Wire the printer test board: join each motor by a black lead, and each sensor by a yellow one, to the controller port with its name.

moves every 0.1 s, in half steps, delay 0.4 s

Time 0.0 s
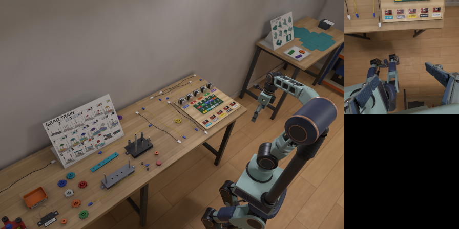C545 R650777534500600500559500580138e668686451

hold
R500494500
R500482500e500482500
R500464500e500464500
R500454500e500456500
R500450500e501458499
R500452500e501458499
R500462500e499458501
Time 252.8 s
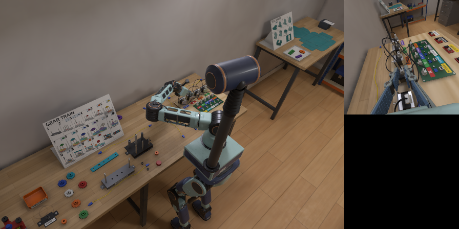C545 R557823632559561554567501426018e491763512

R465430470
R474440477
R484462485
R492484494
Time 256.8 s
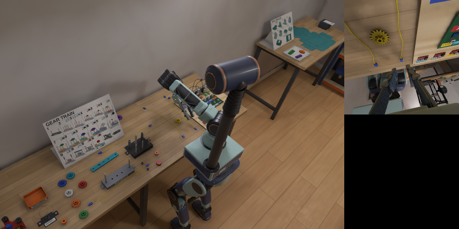C545 R556828574552571452568500573032e508726538

hold
hold
R507508493500502500500
R515518487500506500500
R528532478500510500500
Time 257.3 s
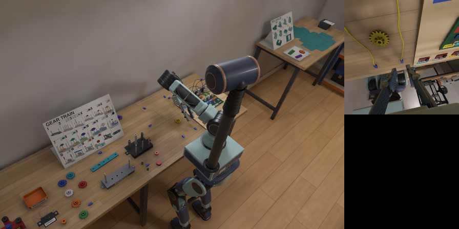C545 R556829574552571452568500573032e508726538

R537540472500514500500
R537544472500512500500
R531540478500508500500
R521532484
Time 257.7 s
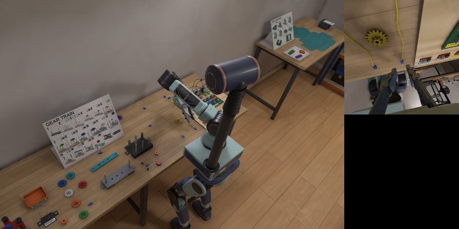C545 R559833571550571450571500570032e508728540

R513526491
R509518495
R503510497
R502510496
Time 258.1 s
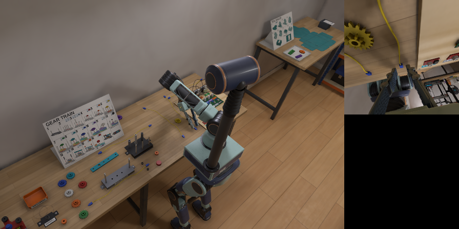C545 R565841566546571447575500566032e510731543

R502510496500502500490
R502510496500502500490
R502510496499500501490
R502510496500500503474
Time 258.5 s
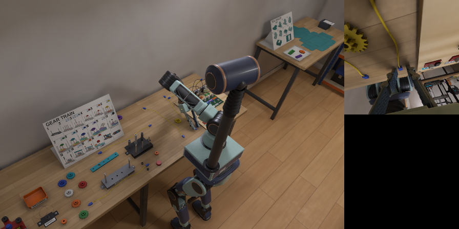C545 R566843566547571447575499566032e510732544

R499510496e496508498
hold
hold
hold
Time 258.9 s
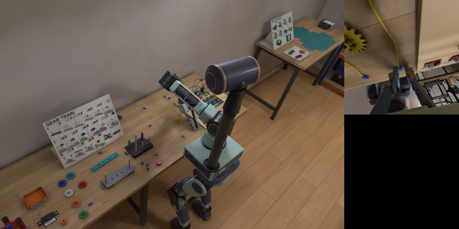C545 R567843566547570447575499566021e510733544

hold
hold
R497502497500500500500
R499494501
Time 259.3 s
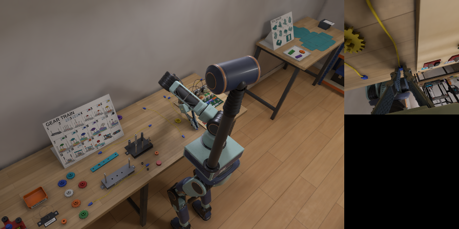C545 R567843566547571447576499566011e509733544

R497486505
R495478510501500501500
R489472518504498502500
R483466523507496505500
R477458531507496507500
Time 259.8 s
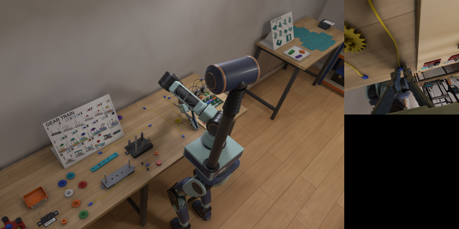C545 R567842566547571447576499566011e509732544

R472448538508496509500
R466442546511494512500e510454481
R460434552513492512500
R455428561516492515500
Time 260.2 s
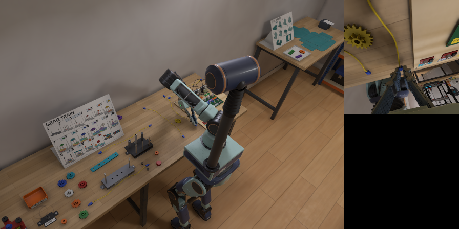C545 R563835571546575451574498567011e510725541

R451424568516492518500
R446422575517490519500
R443422577519490521500e528454486
R439420579521490524500e529460490
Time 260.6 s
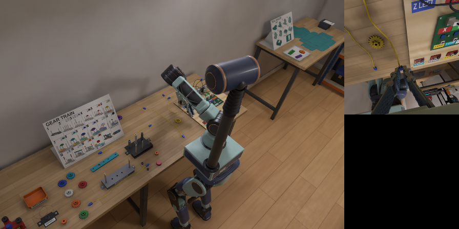C545 R556823580541582460571498570011e512717538

R440420577520490525500e531462496
R442420579518488524500e532468503
R442420579518490524500e532474509
R442418576518490527500e534476508
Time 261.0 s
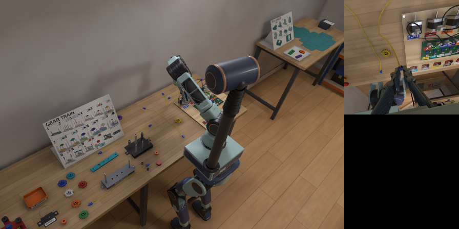C545 R545805597531592475566499575011e518706535

R446414572520490528500e535476509
R452410564517492528500e536478508
R454404560518492529500e538478509
R460402554518494529500
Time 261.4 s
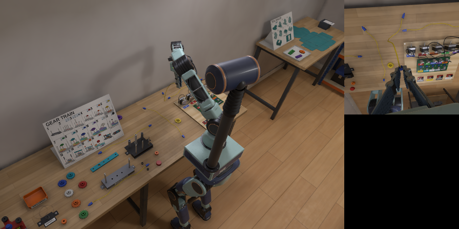C545 R532788614516598490560499580011e525699535

R463398549518496529500
R471394542518496529500
R478392536518496529500
R491392529518498529500
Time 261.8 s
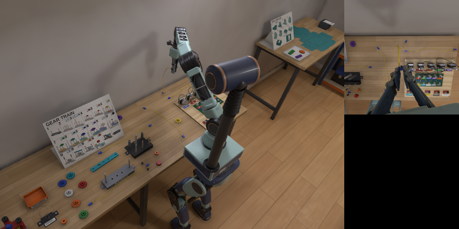C545 R522768628495600504555499584011e532695537

R505398520518498529500
R521408511515494529500e544468480
R534416502513490526500
R544426498513488523500
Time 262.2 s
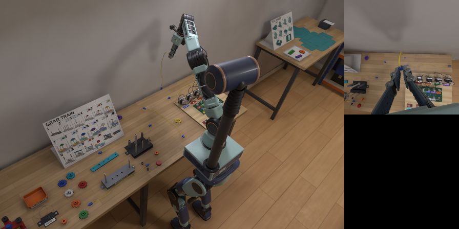C545 R516745637474595516552499585011e542689538

R548436494510486520500
R552450489507484517500
R552462489505484514500
R550474487505484512500
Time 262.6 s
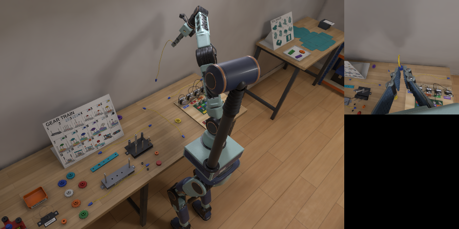C545 R523723638453585526547499588011e554681534

R550484485504484510500
R543490483501484507500
R536494487501484504500
R523498490500488503500
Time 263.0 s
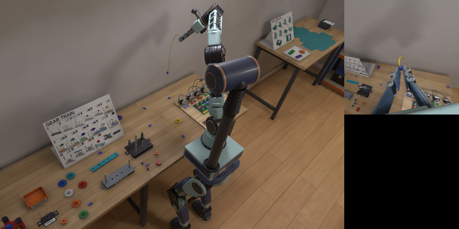C545 R533715636442578524538500593011e561679534

R512500492500492503500
R504500496500496500500
hold
hold
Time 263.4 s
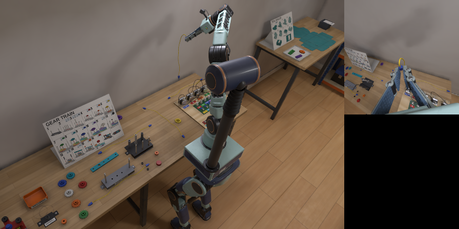C545 R542713633435574518526500597011e567679536

hold
hold
hold
hold
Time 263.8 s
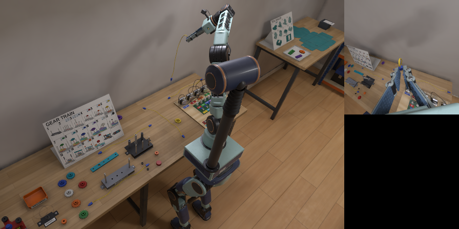C545 R543713632435574516524500597011e568680537

hold
hold
hold
hold
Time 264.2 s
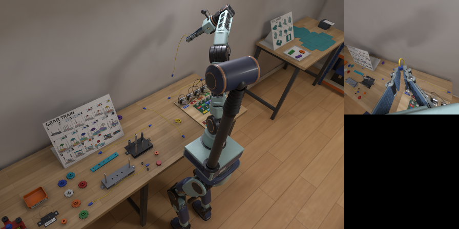C545 R543713632435574517524500597011e568680537

hold
hold
hold
hold
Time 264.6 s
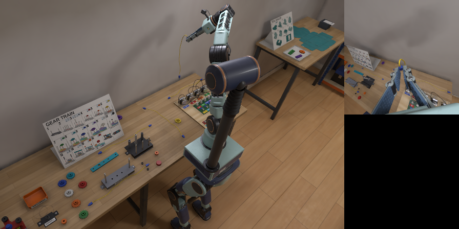C545 R543713632435574517524500597011e568680537

hold
hold
hold
hold
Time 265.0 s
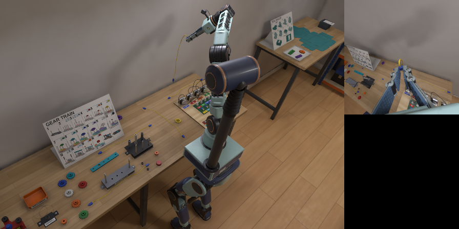C545 R543713632435574517524500597011e568680537

R502500496
R506500492
R509498484501496501500
R514498477500492500500
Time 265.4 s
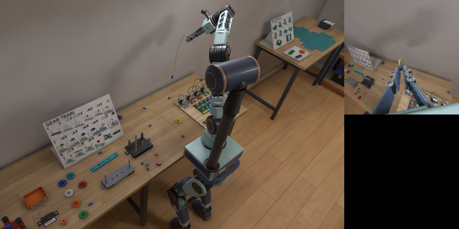C545 R543713632435574517524500597011e568680537

R520502466500492500500
R527504458500492500500
R537504448499492501500
R547506445499492501500e512484468
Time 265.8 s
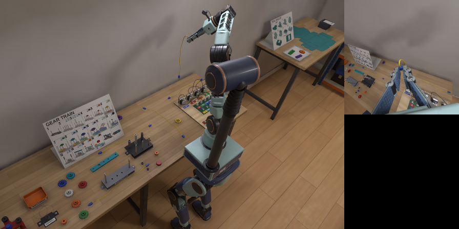C545 R544713629434574516523499597011e568679535

R557510441500490500500e513484464
R563514436500490500500e519484464
R569522439499492499500e520488469
R566532444500492500500
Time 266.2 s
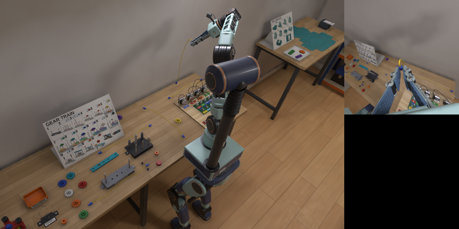C545 R551713620433573512517500598011e571675529

R564546451
R562556461497496500500
R557564474497498500500
R550574485
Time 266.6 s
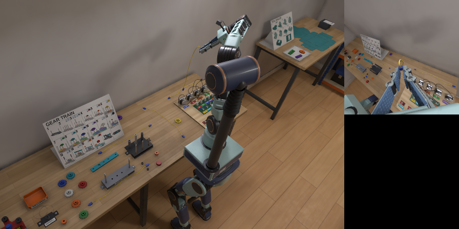C545 R564717606432573508511499599011e575672521

R543584491500498500500
R537592496
R531602505
R528606510e498526558
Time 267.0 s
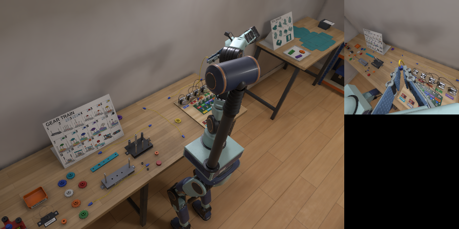C545 R577730598431572506509500600011e578671519

R529606514500504500500
R534604518500512500500
R543604518500520500500
R550602520501524499500
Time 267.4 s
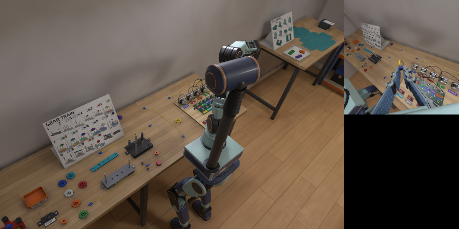C545 R585751598430572506508500600011e579674527

R555600523501530499500e521538551
R561598526500536500500e524542551
R566592527500540500500e529540544
R569588527501542499500e532540539
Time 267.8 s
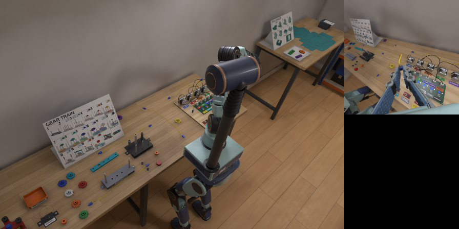C545 R593774601431571512518500598011e582681541

R568584525501542499500e532540536
R565580525499540499500
R561574523499534499500
R555570520500530500500
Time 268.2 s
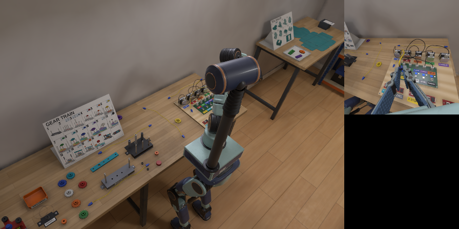C545 R607795606436571530543500590011e588691552

R549564518500524500500
R542560517501518499500
R533550513501512499500
R524540508500508500500
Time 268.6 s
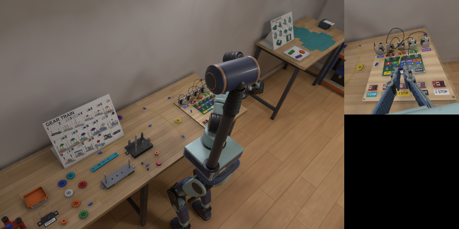C545 R620812611446571546565500576011e596700559

R518532505
R512528505
R510522505
R508516503e502518509
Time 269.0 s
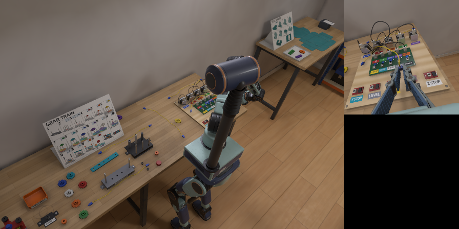C545 R629824614452570552574500567011e603710564

R507510502
R503506500
hold
R500500500
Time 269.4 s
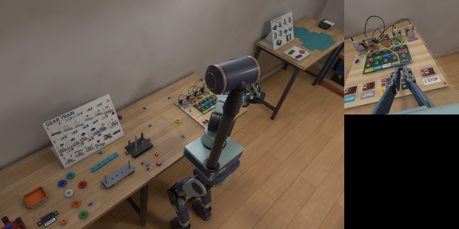C545 R632830615452571552574501567011e606716567

hold
hold
hold
hold
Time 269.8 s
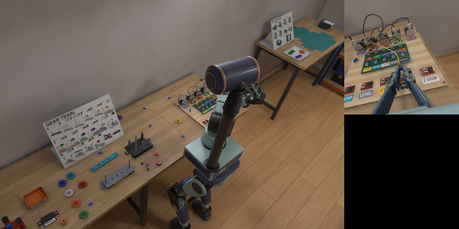C545 R632831615453571553574500567011e606717567

R508512491499500496500
R512520484498500494500
R509516486
R504508496
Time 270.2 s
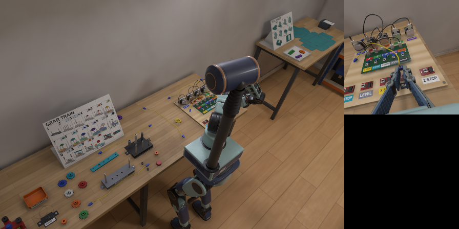C545 R632831615453571553574500567011e606717567

R501508499
R500512500
R500512500
R500510500
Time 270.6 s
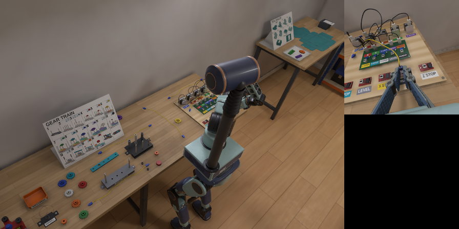C545 R634834612454572552574499567011e607718567

R500508500
R500506500
R501508499
R501510499
